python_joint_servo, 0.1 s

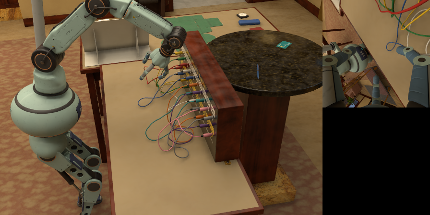R joints 20 35 79 14 94 48, 423 -101 191, -46 38 -81, 18 -85 -50, 104, tips 0 -60 146, 52 30 146, -52 30 147. Torso joints 278. Base. Camera 234 -1628 1085, 12 80 -58, 98 -18 -4
arm.servo_j([0.347, 0.604, 1.374, 0.240, 1.643, 0.839])
arm.gripper.move(0.104)
arm.move_thumb(0.000, -0.060, 0.146)
arm.move_index(0.052, 0.030, 0.146)
arm.move_middle(-0.052, 0.030, 0.147)
torso.move(0.278)
base.move(0.000, 0.000, 0.000)

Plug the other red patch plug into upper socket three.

arm.servo_j([0.275, 0.552, 1.454, 0.094, 1.572, 0.587])
arm.move_index(0.053, 0.030, 0.146)
arm.move_middle(-0.053, 0.030, 0.147)
